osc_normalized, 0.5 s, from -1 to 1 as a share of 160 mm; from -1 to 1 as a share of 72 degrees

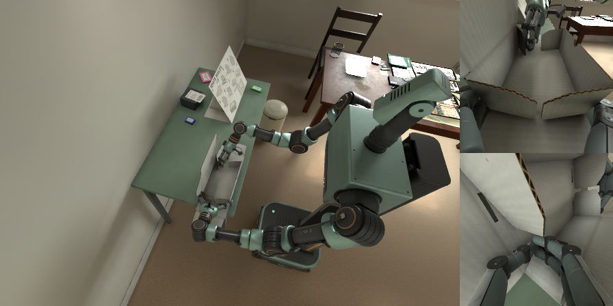R 565 -90 824, 24 67 -70, 24 66 71, 0, tips 0 -6 145, 12 3 146, -12 3 146. L 541 100 828, -2 -88 -47, -100 2 -1, 126, tips 0 89 136, 12 -82 140, -12 -80 142. Base. Camera 409 497 1906, 10 -53 -84, -96 -26 5

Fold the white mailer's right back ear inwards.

[-0.009, -0.055, 0.017, 0.000, 0.000, 0.000, 1.00, 0.000, 0.000, 0.000, 0.000, 0.000, 0.000, 0.000, 0.000, 0.000, 0.002, 0.001, -0.002, 0.000, 0.000, 0.000, -1.00, 0.000, 0.000, 0.000, 0.000, 0.009, 0.006, 0.000, 0.000, 0.000, 0.000, 0.000, 0.000]
